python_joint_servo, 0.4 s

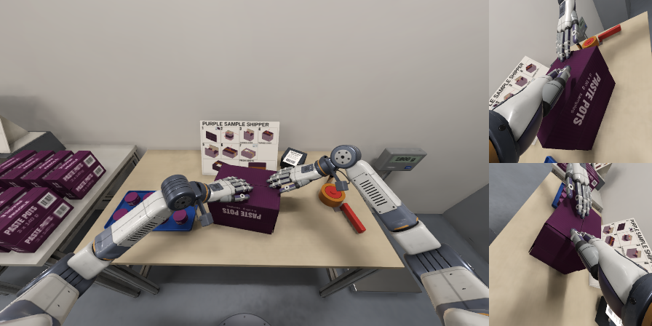R joints 34 41 -27 101 79 -84 -43, 515 -194 178, 1 2 -100, 23 97 2, 30, tips 56 104 74, 27 142 99, 4 155 100, -18 145 97, -40 122 85. L joints 29 37 -43 123 46 -65 6, 463 53 173, 11 -15 -98, -61 77 -19, 25, tips 56 -104 74, 27 -142 99, 2 -145 110, -17 -143 100, -40 -123 85. Torso joints 750. Base. Head 0 43. Camera 132 1 687, 73 0 -68, 0 -100 0
right.servo_j([0.602, 0.709, -0.474, 1.757, 1.383, -1.464, -0.751])
right.gripper.move(0.030)
right.move_thumb(0.056, 0.104, 0.074)
right.move_index(0.027, 0.142, 0.099)
right.move_middle(0.004, 0.155, 0.100)
right.move_ring(-0.018, 0.145, 0.097)
right.move_little(-0.040, 0.122, 0.085)
left.servo_j([0.505, 0.640, -0.743, 2.153, 0.802, -1.142, 0.113])
left.gripper.move(0.025)
left.move_thumb(0.056, -0.104, 0.074)
left.move_index(0.027, -0.142, 0.099)
left.move_middle(0.002, -0.145, 0.110)
left.move_ring(-0.017, -0.143, 0.100)
left.move_little(-0.040, -0.123, 0.085)
torso.move(0.750)
base.move(0.000, 0.000, 0.000)
head.move(0.000, 0.749)

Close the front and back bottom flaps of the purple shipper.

right.servo_j([0.613, 0.710, -0.483, 1.746, 1.376, -1.479, -0.745])
right.gripper.move(0.015)
right.move_index(0.026, 0.143, 0.097)
right.move_middle(0.005, 0.145, 0.110)
left.servo_j([0.392, 0.546, -0.757, 2.142, 0.490, -1.080, 0.286])
left.move_thumb(0.056, -0.103, 0.074)
left.move_index(0.027, -0.143, 0.098)
left.move_middle(0.003, -0.144, 0.111)
left.move_ring(-0.017, -0.144, 0.098)
left.move_little(-0.040, -0.123, 0.084)
head.move(0.002, 0.749)
